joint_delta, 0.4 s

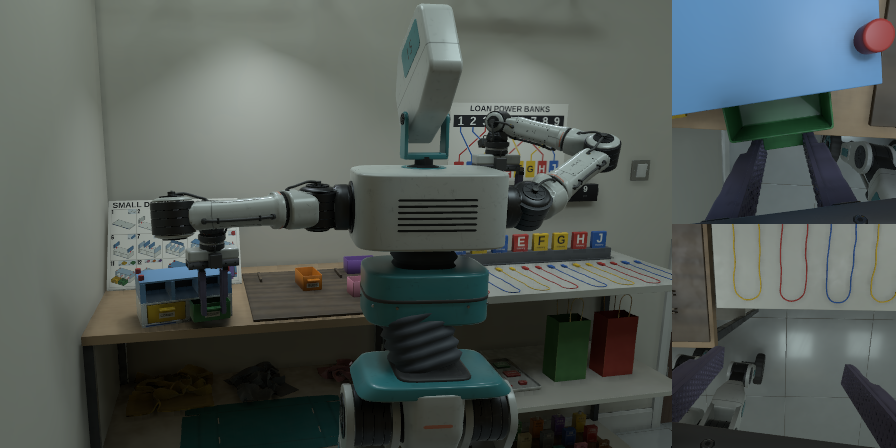R joints 129 57 -106 101 -66 103 -136, 420 -300 1138, 0 0 -100, 0 -100 0, 128. L joints 91 111 -99 122 -95 82 30, 256 500 909, 1 1 -100, 32 -95 -1, 39. Torso joints 387. Base. Camera -1219 321 1416, 98 -9 -19, -9 -100 1

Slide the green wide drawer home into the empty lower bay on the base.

R500500500500500500500500 L494425510418513493492490 B500500500
